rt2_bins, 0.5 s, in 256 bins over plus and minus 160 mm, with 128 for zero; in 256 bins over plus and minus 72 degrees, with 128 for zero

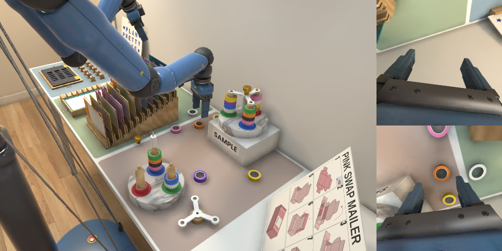R 591 -52 947, -1 0 -100, 22 98 -1, 66. L 575 350 1165, 44 11 -89, 36 89 29, 94. Base. Camera -50 -795 1573, 50 64 -58, 79 -61 1

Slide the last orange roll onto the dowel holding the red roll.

0 130 131 93 128 128 128 76 128 128 128 128 128 128 0 128 128 128
